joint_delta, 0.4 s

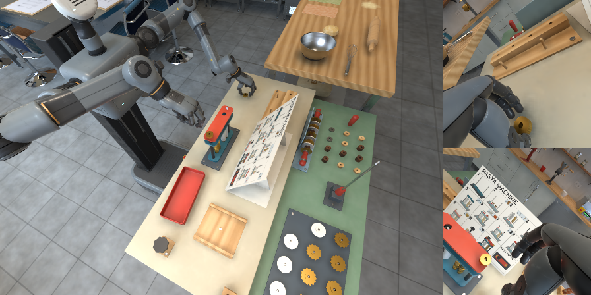R joints 113 82 -86 134 86 -69 71, 504 -99 332, -1 0 -100, 99 16 -1, 43, tips 17 17 124, 26 76 125, 6 77 125, -13 40 67. L joints 44 98 -79 119 32 -42 91, 526 413 25, 0 0 -100, -93 -38 0, 34, tips 17 -22 123, 26 -72 125, 6 -72 124, -13 -40 66. Torso joints 609. Base. Camera 816 -445 857, -27 46 -85, 90 43 -5

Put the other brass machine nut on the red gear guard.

R500500500500500500500499t500500500i500500500m500500500r500500499 L493491498492487503508487t500494500i499509500m500506500r500500499 B500500500
